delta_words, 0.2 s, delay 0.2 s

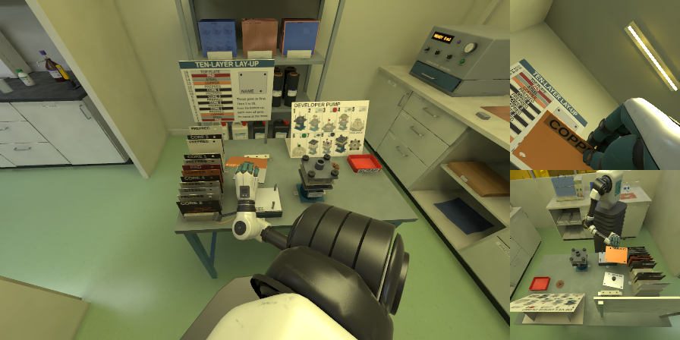R -38 486 486, 9 15 98, -10 -98 16, 0, tips 16 41 124, 21 52 126, 3 51 124, -12 51 120, -29 49 109. Base. Head -52 46. Camera 706, 0 72 70, 100 0 0

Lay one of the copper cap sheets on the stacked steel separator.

R right 48 down 46 near 70 tipaway 11 ccw 7 tipright 1t504535480i498478489m501492496r500498499 B500500500
